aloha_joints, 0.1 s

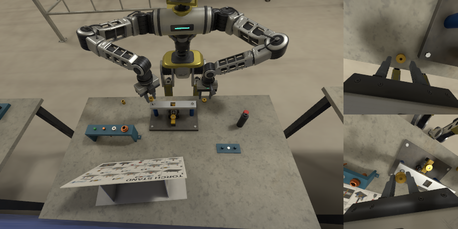R joints 106 43 -107 110 -81 81 -157, 415 -162 177, 0 0 -100, -66 75 0, 28. L joints 91 41 -119 129 -108 68 91, 301 138 44, 0 0 -100, 0 -100 0, 50. Torso joints 466. Base. Camera 915 9 800, -54 -8 -84, -4 100 -7
[1.595, 0.711, -2.071, 2.248, -1.877, 1.185, 1.590, 0.45, 1.851, 0.747, -1.861, 1.915, -1.410, 1.412, -2.735, 0.26, 0.466, 0.000, 0.000, 0.000]

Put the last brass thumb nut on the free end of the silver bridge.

[1.596, 0.712, -2.070, 2.249, -1.876, 1.185, 1.590, 0.45, 1.824, 0.735, -1.861, 1.913, -1.434, 1.398, -2.842, 0.00, 0.466, 0.000, 0.000, 0.000]
